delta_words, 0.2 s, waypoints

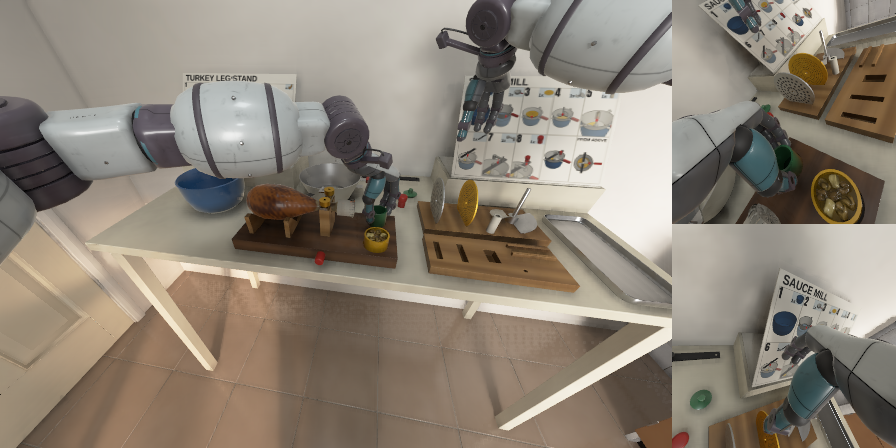R 364 151 626, 1 100 -1, 76 0 65, 104, tips 22 -3 153, 34 119 155, 9 123 154. L 111 322 491, 2 100 -2, -70 0 -72, 42, tips 21 -25 153, 33 -86 155, 9 -88 154. Base. Head 0 36. Camera 392, 0 59 80, 100 0 0

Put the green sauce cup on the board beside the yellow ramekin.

R left 4 down 3 away 2 ccw 1 close 18t500510500i500490500m500490500 L right 0 open 1t500499500i499499500m500499500 B500500500 E500500
